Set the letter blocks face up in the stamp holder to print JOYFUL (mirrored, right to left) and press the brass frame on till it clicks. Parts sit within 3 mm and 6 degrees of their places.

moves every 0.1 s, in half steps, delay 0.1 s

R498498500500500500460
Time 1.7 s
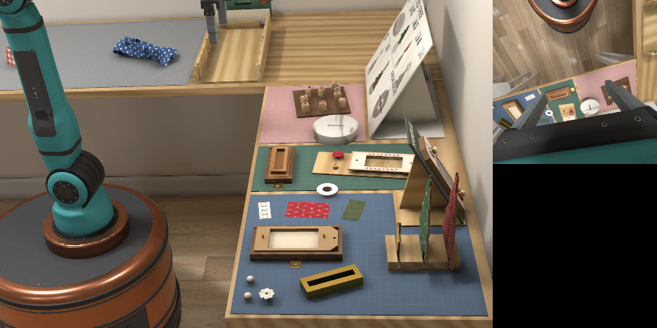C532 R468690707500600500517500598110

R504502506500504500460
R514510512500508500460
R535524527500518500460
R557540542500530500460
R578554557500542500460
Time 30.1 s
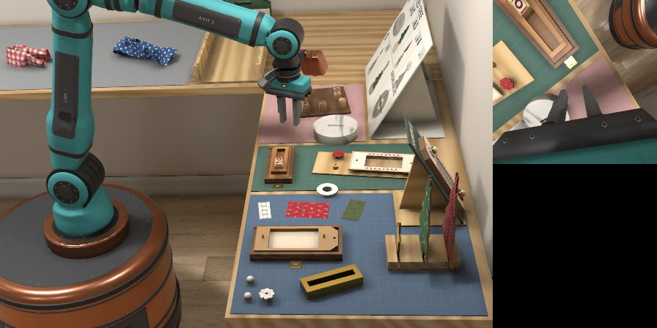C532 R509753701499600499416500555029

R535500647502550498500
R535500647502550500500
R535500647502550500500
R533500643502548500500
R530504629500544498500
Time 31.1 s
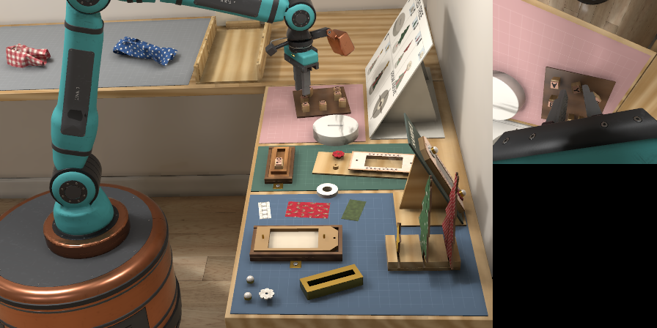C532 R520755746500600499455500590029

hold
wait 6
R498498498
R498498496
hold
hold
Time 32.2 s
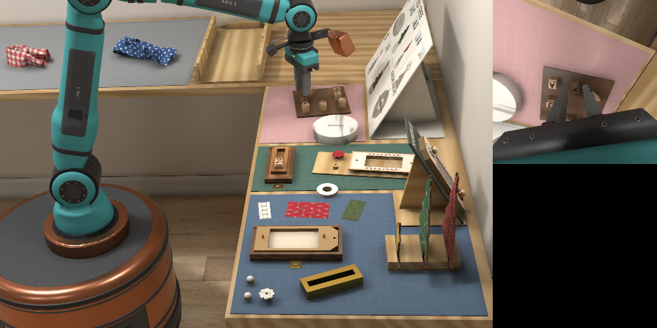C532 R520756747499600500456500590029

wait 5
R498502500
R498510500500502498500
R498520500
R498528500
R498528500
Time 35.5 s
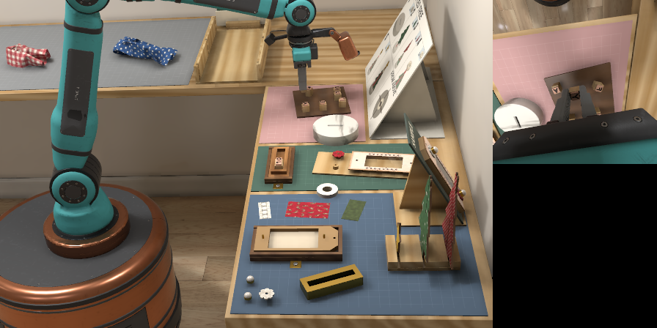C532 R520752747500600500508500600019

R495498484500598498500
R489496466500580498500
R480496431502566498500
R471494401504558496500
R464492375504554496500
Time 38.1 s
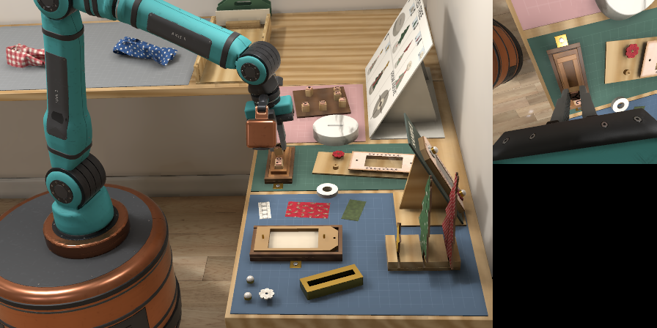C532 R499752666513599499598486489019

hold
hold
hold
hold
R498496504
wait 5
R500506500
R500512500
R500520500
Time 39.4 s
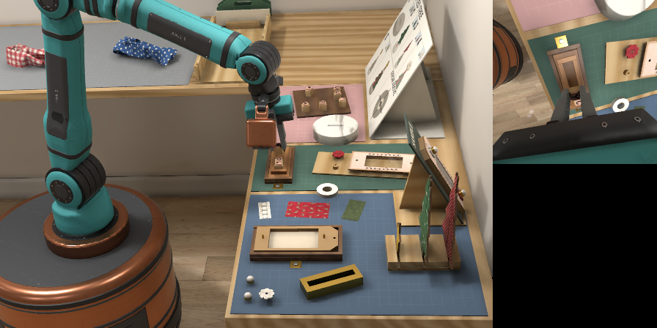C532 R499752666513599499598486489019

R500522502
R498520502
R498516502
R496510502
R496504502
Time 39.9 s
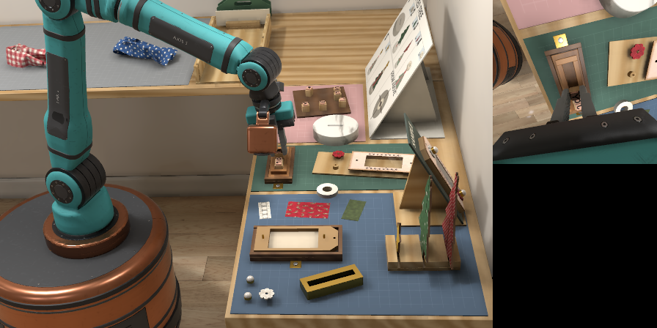C532 R500757666513599499598487489019

R496504502500500506500
R498504502500500514500
R500508500501500522500
R502510498503500524500
R502510498503498518500
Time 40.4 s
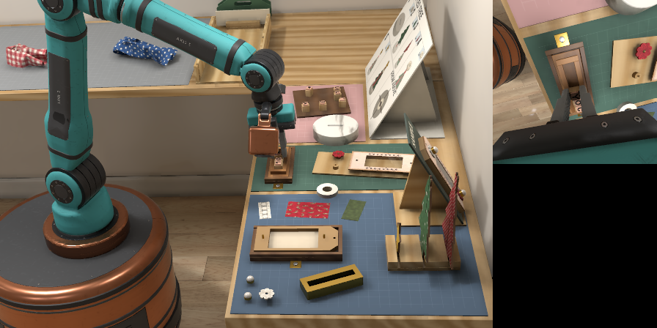C532 R499758666508600498599492489019

R500506498
R498504500
R498502500500500502500
hold
hold
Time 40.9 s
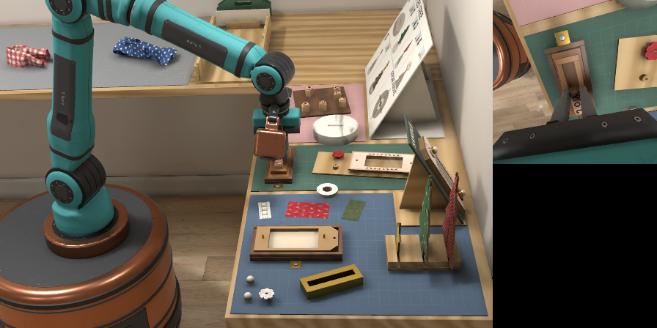C532 R500760666500600500599500489019

hold
R500500500500500500510
hold
hold
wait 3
R498498502
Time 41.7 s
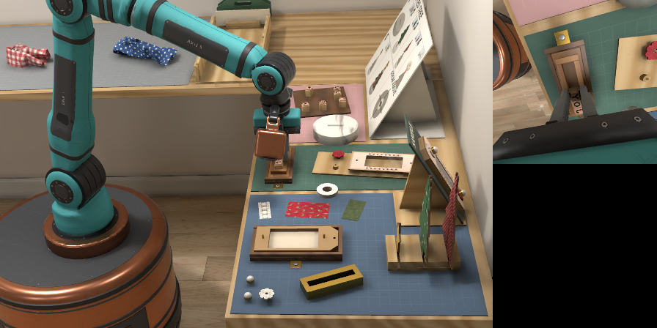C532 R500760666500600500599500489029

hold
R498496502
hold
hold
R498490502
R500480504
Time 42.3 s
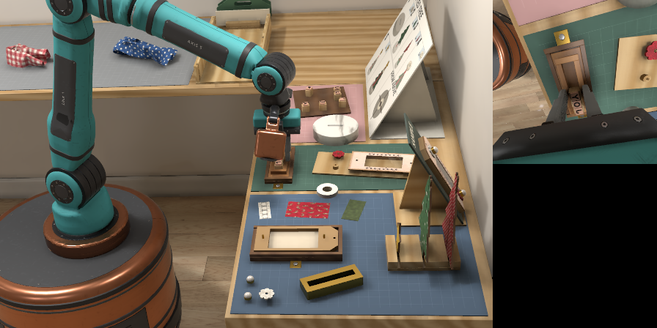C532 R500760666500600500599500489029

R502466510500498500500
R505456522500492500500
R512458550500482500500
R519468581500470500500
R526482611500460500500
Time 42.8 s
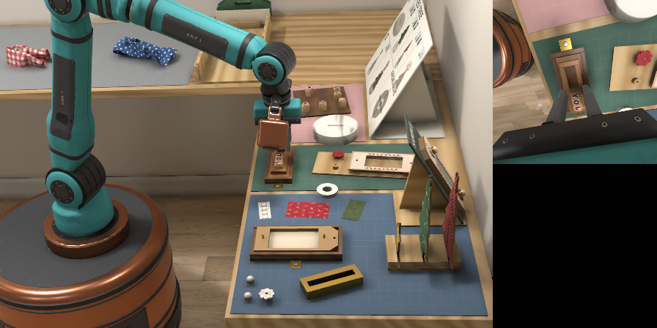C532 R501754670500600500600500494029

R532492629500454500500
R535496639500450500500
R535498643500450498500
R535498643500448498500
R535500643502448498500
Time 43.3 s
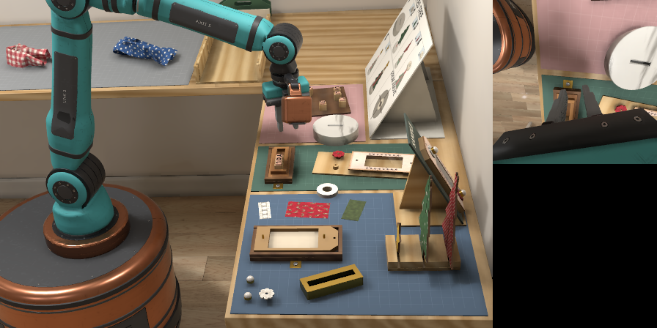C532 R507753694500600499597500524029

R537500643502448500500
R537500645502448500500
R537500645502448500500
R535500645502448500500
R535500643502448500500
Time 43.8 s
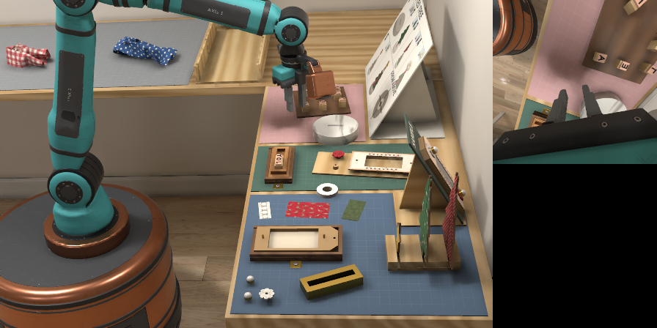C532 R514753721500600499583501556029

R537500643502448498500
R537500643502448498500
R535500641502450498500
R532504627500454500500
R526510605500462500500
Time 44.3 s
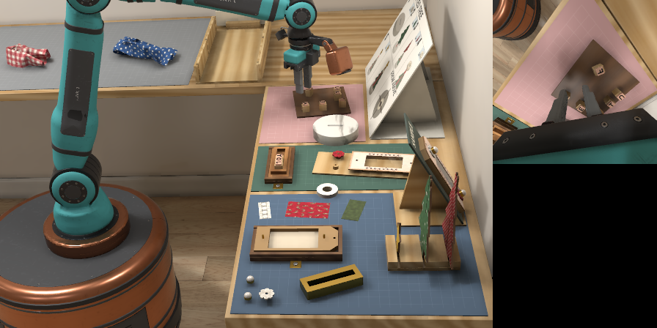C532 R521753748500600499559500580029

R518514573502474500500
R511512542502484500500
hold
hold
R500500502
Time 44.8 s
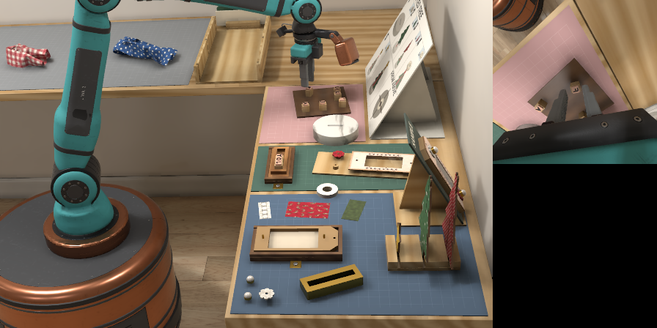C532 R524756760500600499547501588029

hold
R498498500
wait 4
R498498496
hold
hold
hold
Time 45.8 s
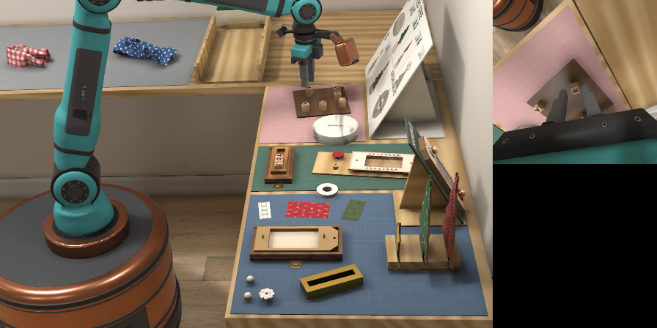C532 R524756760500600500547500588029

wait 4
R496502498
R496508498500498498500
R496518498
R498526498
R498528500
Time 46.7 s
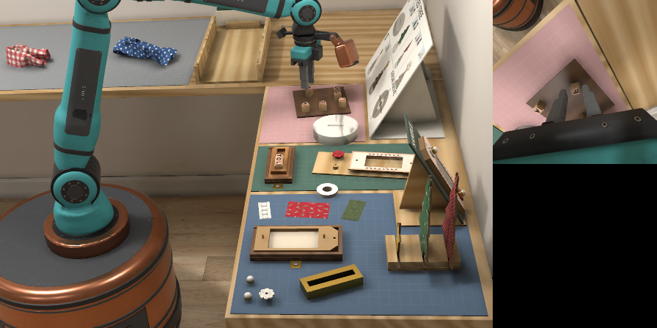C532 R524758760500600500546500589029

R498524500
hold
hold
hold
R498498498500500500471
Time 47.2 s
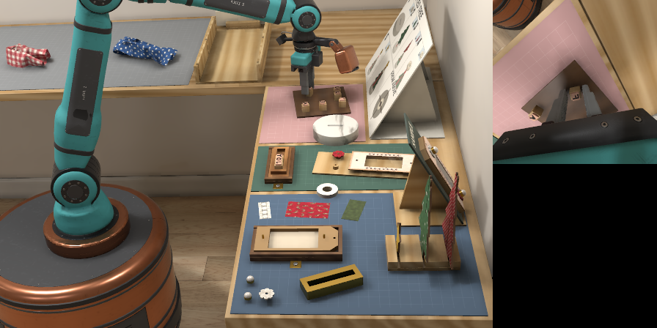C532 R524762760500600500546500589029

hold
hold
hold
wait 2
R498488500
R498476498
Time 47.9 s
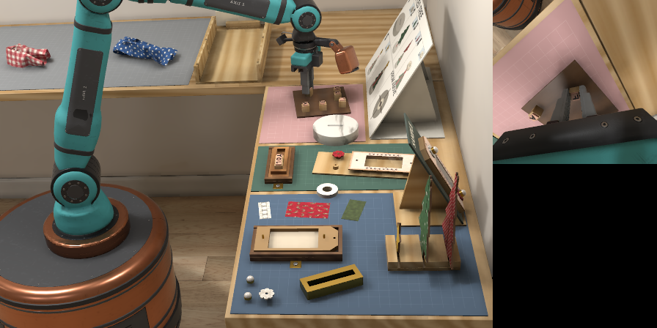C532 R524762760500600500546500589019

R498458494502502500500
R494444486502504500500
R487444462502514498500
R480452435502524498500
R471468405504536498500
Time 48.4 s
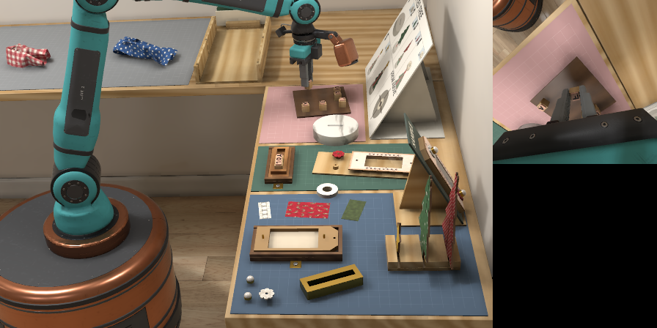C532 R523754757501600501549499587019

R466480383504544498500
R460488371504550496500
R459494365502552496500
R459494363502554494500
R459494363502554496500
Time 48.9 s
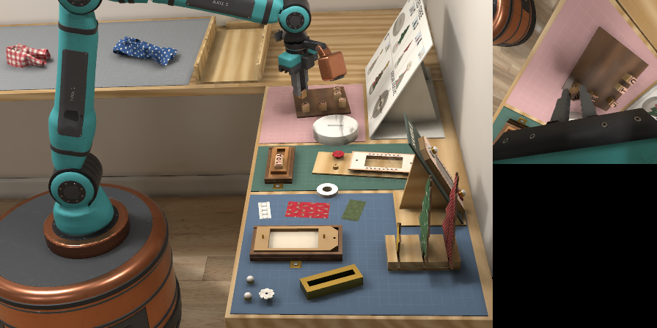C532 R517751735503600503572495569019

R461494363502554494500
R459494361502554496500
R459496361500554494500
R461494361500554494500
R459494361500554494500
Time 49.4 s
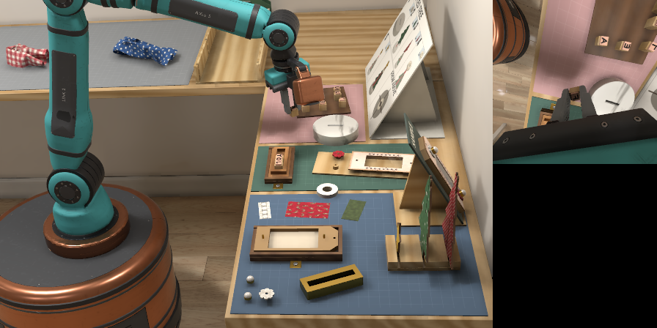C532 R510751708508600504592491539019

R459494361500552494500
R461496361500552494500
R461496363498552494500
R464500377498548496500
R470504395498542496500
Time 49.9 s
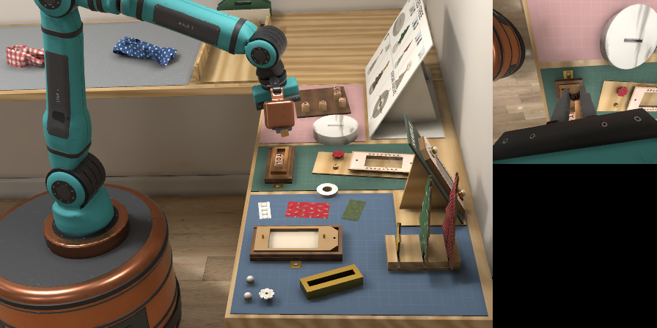C532 R503750682513599501599487505019

R478508427498528498500
R487512456498518498500
R493508480
R496504492
hold
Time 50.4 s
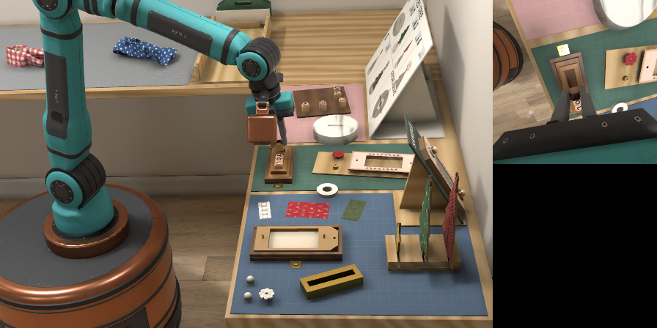C532 R500752670514599498598486489019

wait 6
R500498504
hold
hold
hold
hold
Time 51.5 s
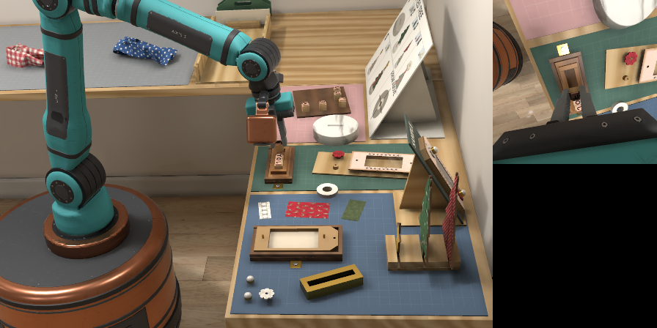C532 R500752670514599498598486489019

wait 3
R498504502
R498512504
R498520504
R498522502
R498520502
R498514500
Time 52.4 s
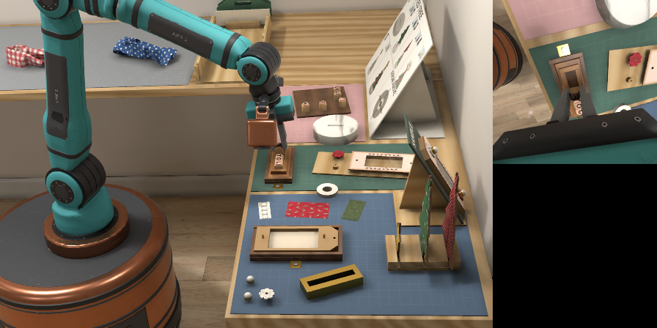C532 R500755671514599498598486489019

R498510502
R496504502500500502500
R496504502502500508500
R498506500501500516500
R500510500503500522500
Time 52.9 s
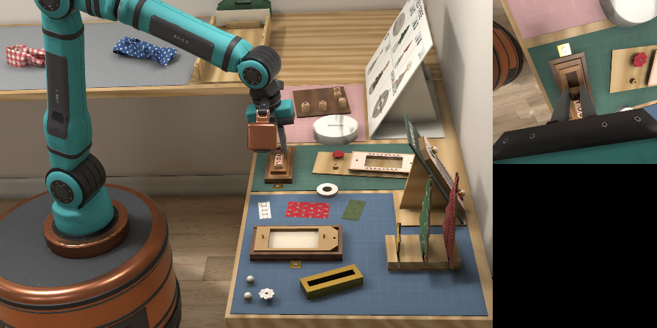C532 R500757671512599498599488489019

R502510498503500524500
R500508498503500518500
R500506496
hold
hold
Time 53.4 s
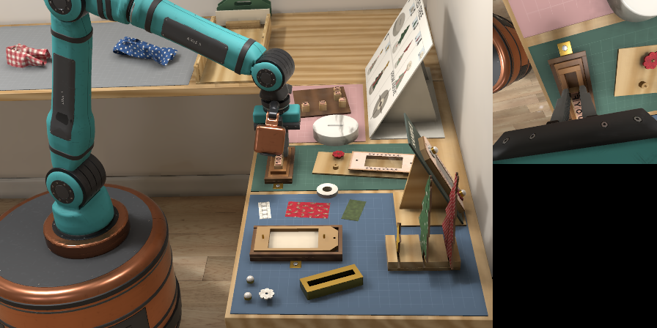C532 R500759670500600500599500489019

hold
R498500502500500500510
hold
hold
hold
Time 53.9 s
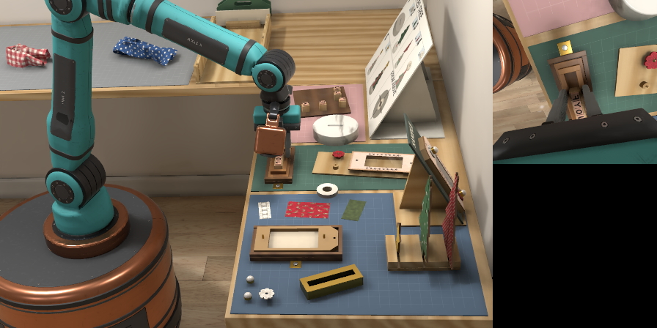C532 R500760670500600500599500489029

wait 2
R500488500
R500480502
R502466510
R505458524
R514458553
R521468583500498500500
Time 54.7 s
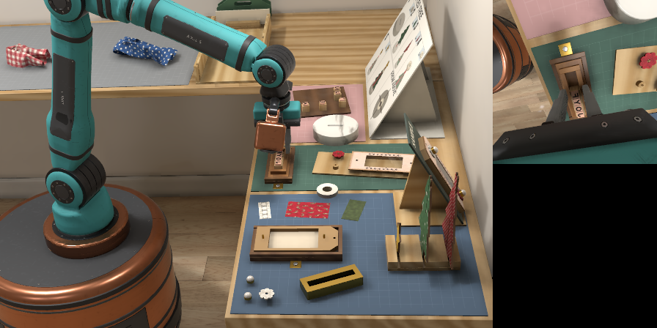C532 R500756671500600500599500489029

R530480613
R536490631
R539496641500498500500
R539498645500498500500
R541500647
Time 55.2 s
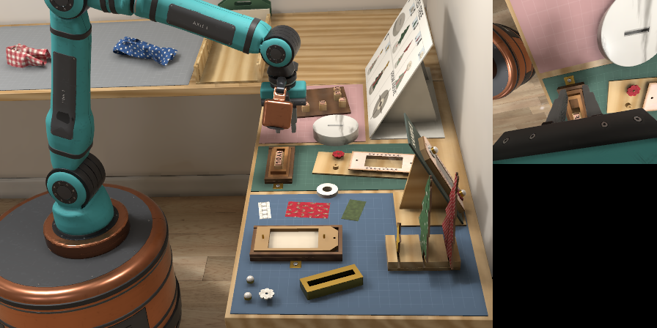C532 R506753690500600500599500489029

R543500646
R551500642502498500500
R561500636
R574500631502496500500
R586500625
